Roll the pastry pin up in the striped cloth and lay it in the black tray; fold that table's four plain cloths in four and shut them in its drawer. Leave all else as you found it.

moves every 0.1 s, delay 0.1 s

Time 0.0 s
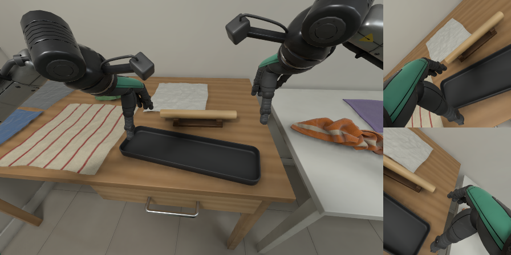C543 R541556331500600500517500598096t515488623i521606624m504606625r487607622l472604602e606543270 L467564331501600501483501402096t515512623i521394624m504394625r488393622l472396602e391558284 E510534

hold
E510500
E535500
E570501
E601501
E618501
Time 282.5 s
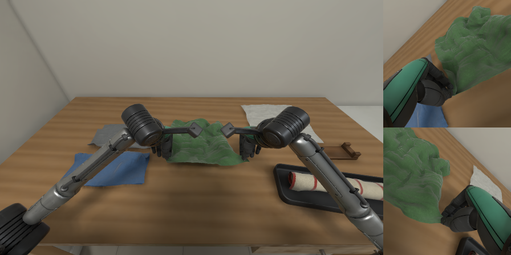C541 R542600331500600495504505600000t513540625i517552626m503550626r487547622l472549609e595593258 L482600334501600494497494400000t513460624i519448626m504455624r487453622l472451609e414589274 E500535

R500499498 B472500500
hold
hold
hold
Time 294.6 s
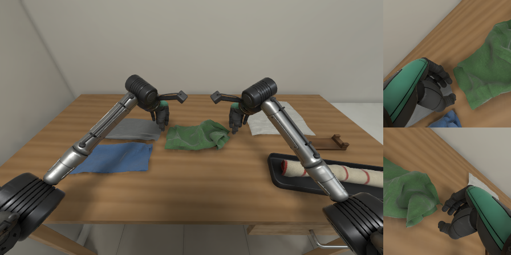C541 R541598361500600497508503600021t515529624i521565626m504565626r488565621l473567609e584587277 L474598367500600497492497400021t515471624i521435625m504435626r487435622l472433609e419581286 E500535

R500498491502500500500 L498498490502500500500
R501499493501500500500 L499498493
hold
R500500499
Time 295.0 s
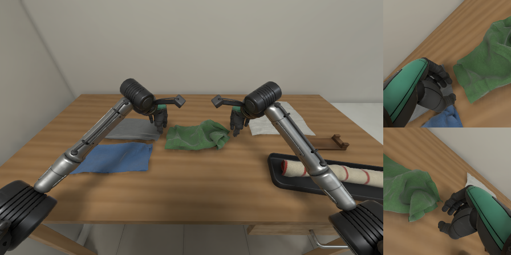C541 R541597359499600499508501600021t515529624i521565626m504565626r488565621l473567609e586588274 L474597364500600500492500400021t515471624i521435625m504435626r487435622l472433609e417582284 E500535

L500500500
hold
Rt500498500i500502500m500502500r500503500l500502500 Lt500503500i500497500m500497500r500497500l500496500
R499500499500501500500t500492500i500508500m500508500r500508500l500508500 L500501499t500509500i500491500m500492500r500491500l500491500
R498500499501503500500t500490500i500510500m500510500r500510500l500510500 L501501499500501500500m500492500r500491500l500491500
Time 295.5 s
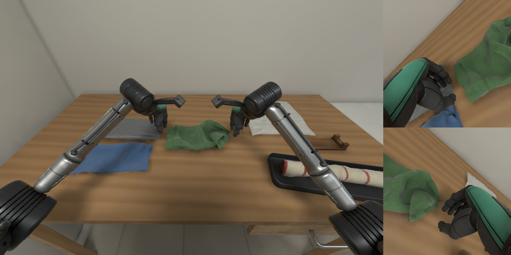C541 R541598358499600499509501600026t515526624i521567626m504568626r488568621l473570610e585588274 L474598364500600499492499400028t515474624i521432625m504432626r487431622l472429609e417582283 E500535

R496500499501505500500 L501502498500503500500i500494500
R494500499500506500500 L502503498501504500500
R493501498500507499500 L502504497501504500500
R492501498500508499500 L502505497500505500500
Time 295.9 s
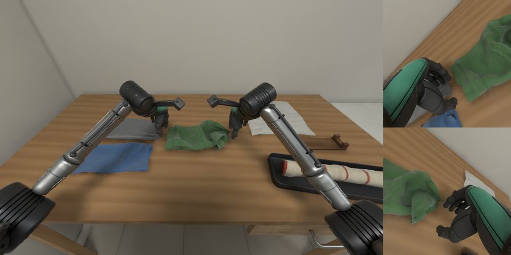C541 R539598358500600500517500598041t515519624i521575626m504575626r488576621l473578609e583589275 L475599363500600500487500401039t515480624i521426625m504426626r487425622l472423609e416583282 E500535

R491501498500510500500 L503506497500506500500
R491501498500511500500 L503506496500506500500
R490502497500511500500 L503506496500506499500
R490502497501511500500 L503506496501506499500
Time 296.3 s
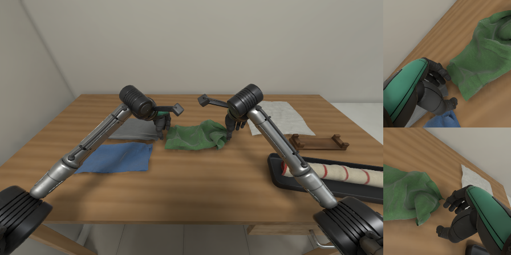C541 R535599357500600500532500595041t515519624i521575626m504575626r488576621l473578609e578590277 L476601362500600500478500402039t515480624i521426625m504426626r487425622l472423609e415583281 E500535

R491503497500512500500 L503506496501507500500
R491505497500512500500 L503506496500507500500
R492506498500511499500 L503506496500506500500
R492507498500511499500 L503506497501506500500
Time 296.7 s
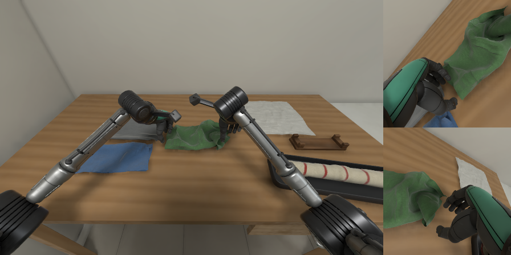C541 R531601356500600500548500588041t515519624i521575626m504575626r488576621l473578609e572591278 L477604360500600501469501405039t515480624i521426625m504426626r487425622l472423609e413584279 E500535

R493506498500510500500 L503506497501506500500
R493505498500509500500 L503505497500506499500
R494505497500508500500 L502504496500505499500
R495504498500507500500e495499502 L502504497500504500500
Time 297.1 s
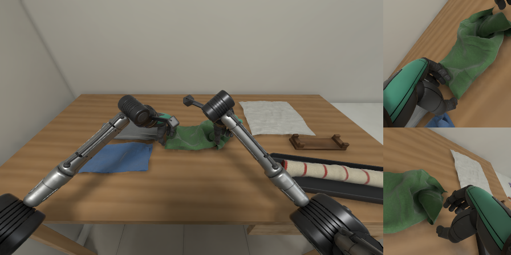C541 R528603355500600500559500581041t515519624i521575626m504575626r488576621l473578609e567591279 L478606359501600502461502408039t515480624i521426625m504426626r487425622l472423609e412585278 E500535

R496503499500505500500 L502503498500503500500
R498502500500504500500 L501502499500502500500
hold
hold
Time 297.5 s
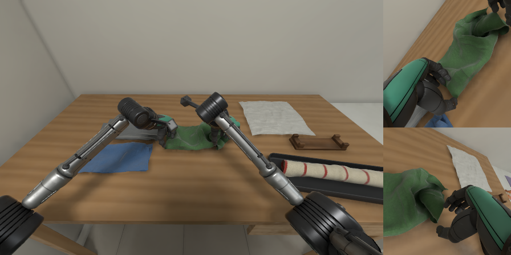C541 R527604355500600500564500577041t515519624i521575626m504575626r488576621l473578609e566591280 L479608359501600502458502409039t515480624i521426625m504426626r487425622l472423609e412585277 E500535

hold
R499502499t500503500i500498500m500499500r500497500l500497500 L500501500
R497505499t500509499i500495499m500497499 L500503500
R496508500t500503500i500498500m500499500 L500506500
R496510500t500508498i500495499m500497499 L499508500
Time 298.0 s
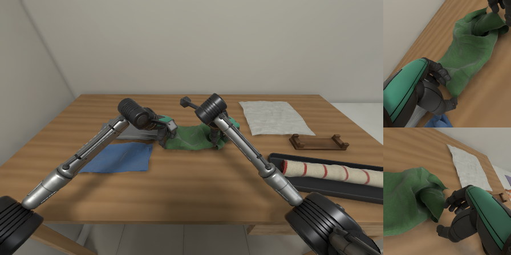C541 R526606355500600500564500577034t515524624i521572625m504573625r488573621l473575609e565592279 L478609359501600502458502409039t515480624i521426625m504426626r487425622l472423609e412586277 E500535

R497513500t500497500i500501500m500499500 L499511500
R498515499i500501500 L499512500
R499514499 L499511500
R500512500 L499509500
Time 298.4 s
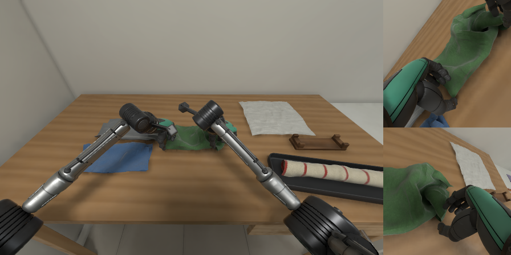C541 R525611355500600500564500577034t515523624i521572625m504572625r488573621l473575609e565593277 L478613359501600502458502409039t515480624i521426625m504426626r487425622l472423609e412587276 E500535

R500510500 L499507500
R500507500 L500505500
R500504499
hold
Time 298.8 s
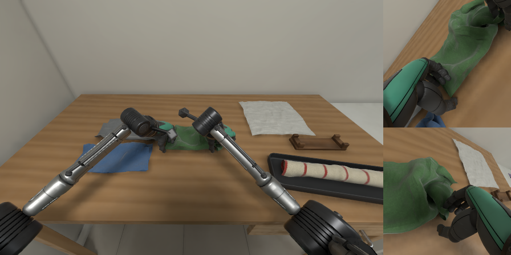C541 R525615355500600500564500577036t515522624i521572625m504572625r488573621l473575609e565594276 L478616359501600502458502409039t515480624i521426625m504426626r487425622l472423609e412587275 E500535

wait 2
L500500500
L500502500
R500499500 L500503500
L500503500
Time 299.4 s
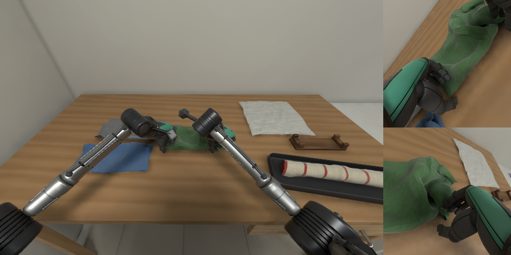C541 R525615355500600500564500577036t515522624i521572625m504572625r488573621l473575609e565594276 L478616359501600502458502409039t515480624i521426625m504426626r487425622l472423609e412588275 E500535

L500503500
L500503500
L500503500
L500504500m500499500
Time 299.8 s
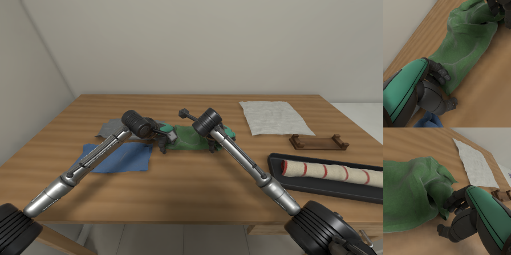C541 R525615355500600500564500577036t515522624i521572625m504572625r488573621l473575609e565594276 L478618359501600502458502409039t515480624i521426625m504427625r487425622l472423609e412588275 E500535

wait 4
Lt500501501
Lm500498501
hold
hold
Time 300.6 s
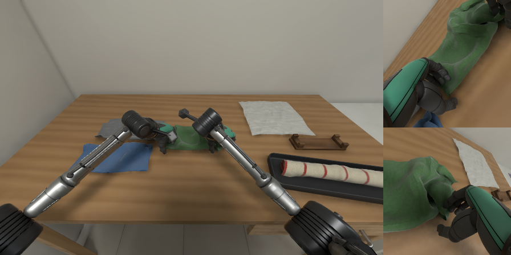C541 R525615355500600500564500577036t515522624i521572625m504572625r488573621l473575609e565594277 L478617359501600502458502409039t515480625i521426625m504426625r487425622l472423609e412588275 E500535

Lt500497500i500502500m500502500r500503500l500503500
L499503500t500495500i500505500m500505500r500505500l500505500
Lt500494500r500505500l500505500
L500502500t500494500i500505500m500505500r500505500l500505500
L500502500t500494499i500505500m500505500r500505500l500505500
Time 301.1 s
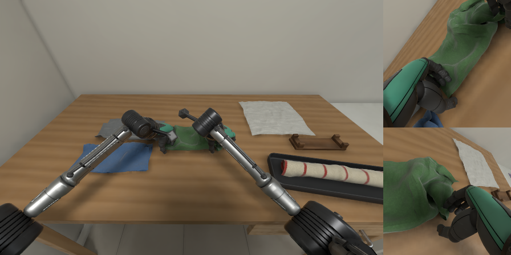C541 R525615355500600500564500577036t515522624i521572625m504572625r488573621l473575609e565594277 L478617359501600501458502409031t515477625i521431625m504431625r487431622l472429609e412588275 E500535

Lt500493499i500505500m500505500r500505500l501505500
Lt500494500i500505500m500505500r500505500l501505500
Lt500496500i500505500m500505500r500505500l500505500
Lt500496500i500506500m500505500r500505500l500505500
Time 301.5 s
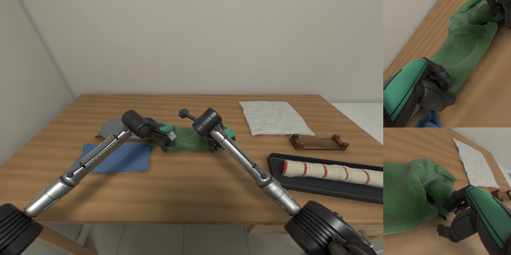C541 R525615355500600500564500577036t515522624i521572625m504572625r488573621l473575609e565594276 L478617359501600502458502409019t515471625i521437626m504437625r487437622l473436609e412588275 E500535

Lt500495500i500506500m500505500r500505500l500505500
Lt500495500i500506500m500505500r500505500l500505500
Lt500495500i500506500m500505500r500505500l500505500
Lt500494500i500507500m500505500r500505500l500505500
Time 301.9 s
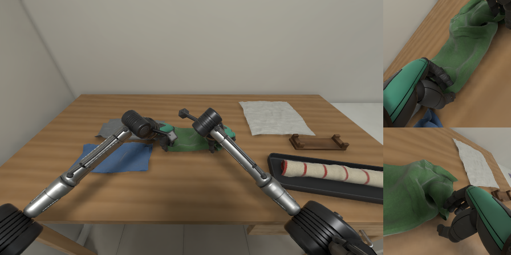C541 R525615355500600500564500577036t515522624i521572625m504572625r488573621l473575609e565594276 L478617359501600502458502409007t515466625i521443626m504443625r487444622l472442609e412588275 E500535

L499503499t500494500i500507499m500505500r500505500l500505500
Lt500494500i500508499m500505500r500506500l500505500
Lt500493500i500507498m500505500r500506500l500505500
L500503500t500492500m500506500l501504500
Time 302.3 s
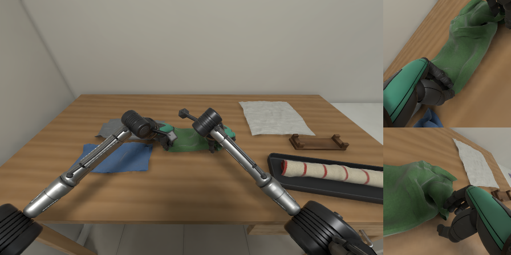C541 R525615355500600500564500577036t515522624i521572625m504572625r488573621l473575609e565594277 L478617359501600502458502409000t515462626i522448626m504449626r487451622l472448609e412588275 E500535

L500503500t500491497i499505498m500502499
Lt501481493i498511496m501505497
L499503500t502470489i497517493m501509496l500501500
L499502500t503470488i498517493m501509496
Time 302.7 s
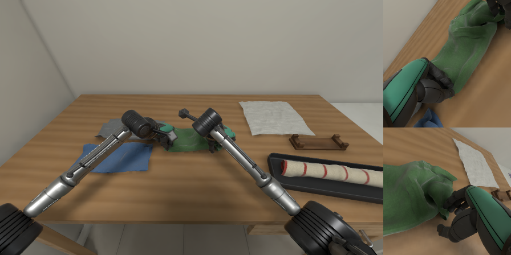C541 R525615355500600500564500577036t515522624i521572625m504572625r488573621l473575609e565594277 L478617359501600502458502409000t515460626i524449626m504450626r487453622l473451609e412588275 E500535

hold
L500502500t502471488m501508496
hold
hold
hold
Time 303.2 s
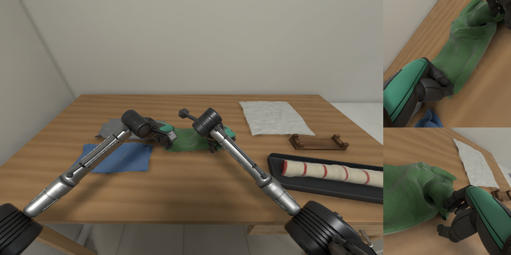C541 R525615355500600500564500577035t515522624i521572625m504572625r488573621l473575609e565594277 L478617359501600502458502409000t513458625i519448626m504451626r487453622l472451609e412588275 E500535

hold
hold
hold
L500503500
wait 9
Rt500501500i500498500m500498500r500498500l500499500
Rt500504500i500496500m500495500r500495500l500496500
Ri500496500
Ri500496500m500495500r500495500l500496500
Rt500503500i500496500m500495500r500495500l500495500
Ri500496500m500495500r500495500l500495500
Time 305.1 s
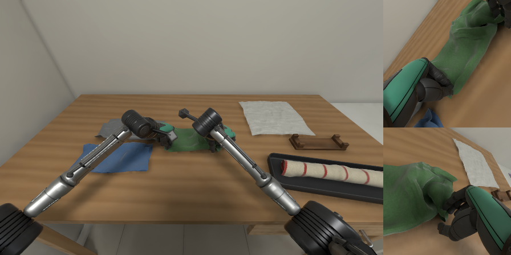C541 R525615355500600500564500577026t515525624i521567625m504566625r488567621l473570609e565594277 L478617359501600502458502409000t513458625i519448626m504451626r487453622l472451609e412588275 E500535

Rt500503500i500496500m500495500r500495500l500495500
Rt500503500i500495500m500495500r500495500l500494500
Rt500503500i500495500m500495500r500495500l500494500
Rt500503500i500495500m500495500r500495500l500494500
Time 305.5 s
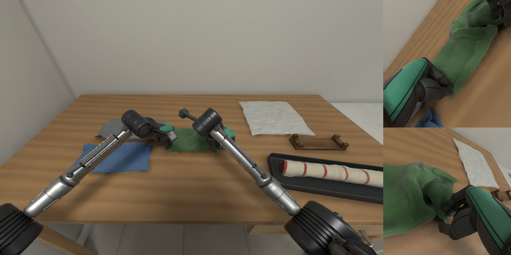C541 R525615355500600500564500577017t515529624i521562625m504560625r488560621l472563610e565594277 L478617359501600502458502409000t513458625i519448626m504451626r487453622l472451609e412588275 E500535

Rt500504500i500495500m500495500r500495500l500494500
Ri500495500m500495500r500495500l500494500
Rt500504500i500495500m500495500r500495500l500494500
Rt499504500i500494500m500495500r500495500l500494500
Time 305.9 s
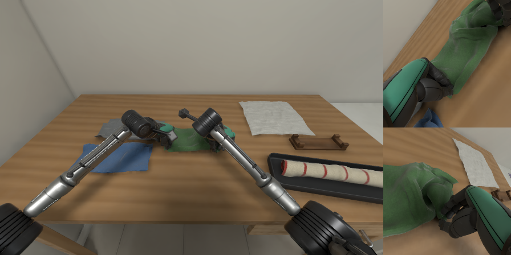C541 R525615355500600500564500577007t516533624i521556626m504554625r488554622l472555610e565594277 L478617359501600502458502409000t513458625i519448626m504451626r487453622l472451609e412588275 E500535

Rt499504501i500494500m500495500r500495500l500494500
Rt500504500i500494499m500495500r500495500
Rt500505500i500495498
Rt500507500
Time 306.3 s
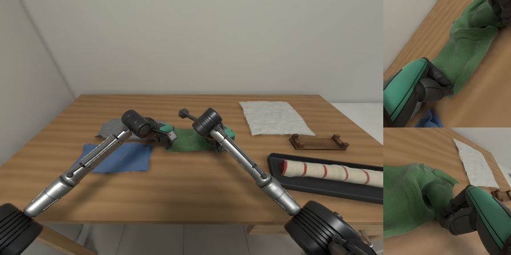C541 R525615355500600500564500577000t515536625i521550626m504548626r487548622l472549610e565594277 L478617359501600502458502409000t513458625i519448626m504451626r487453622l472451609e412588275 E500535

hold
Rt501509499
Ri499499500
Rt502513495i499495498m501497498
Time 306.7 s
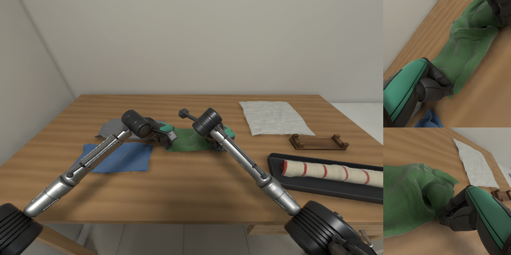C541 R525615355500600500564500577000t514539626i522551626m504547626r488547622l472548610e565594277 L478617359501600502458502409000t513458625i519448626m504451626r487453622l472451609e412588275 E500535

Rt503521492i498489496m501495497
Rt503526488i498485494m501493496
Rt503524489
hold
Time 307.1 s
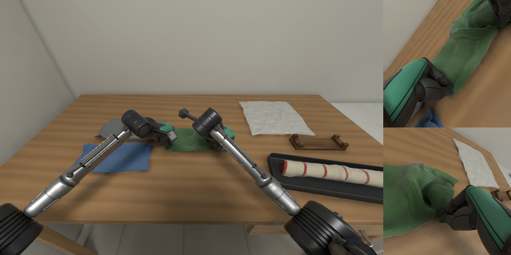C541 R525615355500600500564500577000t514545624i520552626m504547626r488547622l472548610e565594277 L478617359501600502458502409000t513458625i519448626m504451626r487453622l472451609e412588275 E500535

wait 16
R500499500500499500500 L500502500
hold
R501498500500498500500 L500502500500499500500
R501497499500497500500 L500501500
R502496499500496500500 L500501499500499500500
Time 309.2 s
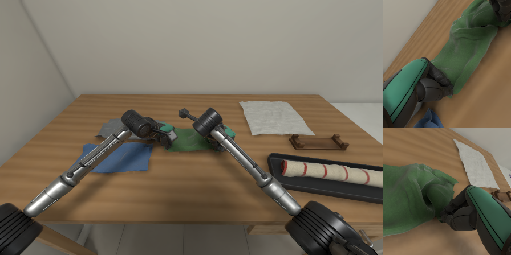C541 R526614355500600500562500578000t514545624i520552626m504547626r488547622l472548610e566594276 L478617359501600502459502409000t513458625i519448626m504451626r487453622l472451609e412588275 E500535

R502496499500496500500 L500500500500499500500
R502495499500495500500 L500500500499498500500
R502495498500495500500 L500499500
R503495498500495500500 L500498499500498500500
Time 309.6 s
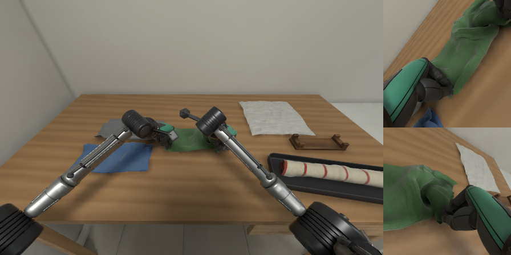C541 R526613354500600500557500582000t514545624i520552626m504547626r488547622l472548610e569594276 L478617359501600501461501408000t513458625i519448626m504451626r487453622l472451609e412588275 E500535

R503495498500495501500
R503495498500495501500 L500498500500498500500
R503495498500495500500t501499500i501498499m500503499r500504500l500503500 L500498500500498500500
R503496498500494500500t500497500i501499500m499504500l500504500 L500498500500498500500
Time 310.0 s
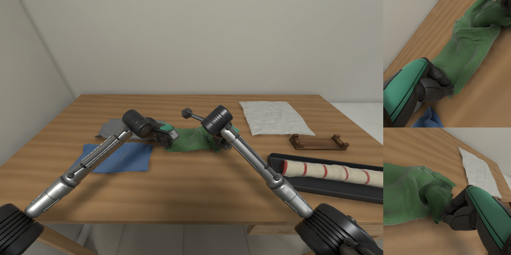C541 R527611353500600500551500586000t514545624i520552626m504547626r488547622l472548610e571594275 L478616359501600501463502407000t513458625i519448626m504451626r487453622l472451609e413588275 E500535

R503497498500494500500t500499500 L500498500500498500500
R503498498500495500500t500502499i500497499m499500500 L500498500500498500500
R504497499500495500500 L500498500500498500500
R503497499500495500500 L500498500500498500500
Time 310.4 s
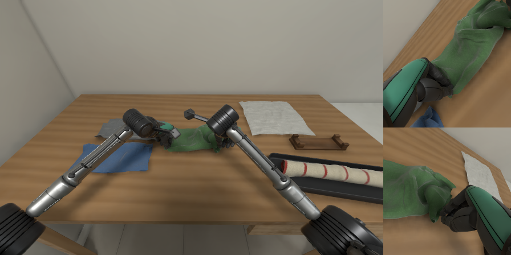C541 R529609353500600500544500590000t514543624i521552626m503551625r488551622l472552610e574594274 L478616359501600501466502406000t513458625i519448626m504451626r487453622l472451609e413588275 E500535

R503497499500495500500t501503499 L500498500500498500500
R504498499500495500500m501499500 L500498500
R504498499500495500500 L500498499500498500500
R504498499500495500500 L500498499
